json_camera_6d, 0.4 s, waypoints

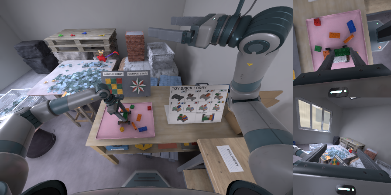R 61 -251 343, -76 -42 49, 64 -62 46, 128. L -159 132 714, 31 64 70, 2 74 -68, 63. Head 0 47. Camera 712, 0 -68 -73
{"right": {"position": [0.061, -0.251, 0.343], "rotation": [-0.110, -0.660, -0.744, 0.637, -0.621, 0.457], "gripper": 0.128}, "left": {"position": [-0.159, 0.132, 0.714], "rotation": [0.951, -0.224, -0.212, 0.022, 0.736, -0.677], "gripper": 0.063}, "head": [0.001, 0.822]}

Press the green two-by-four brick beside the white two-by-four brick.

{"right": {"position": [0.062, -0.251, 0.343], "rotation": [-0.110, -0.659, -0.744, 0.637, -0.621, 0.457], "gripper": 0.128}, "left": {"position": [-0.160, 0.133, 0.716], "rotation": [0.950, -0.226, -0.215, 0.023, 0.738, -0.674], "gripper": 0.053}, "head": [0.002, 0.822]}
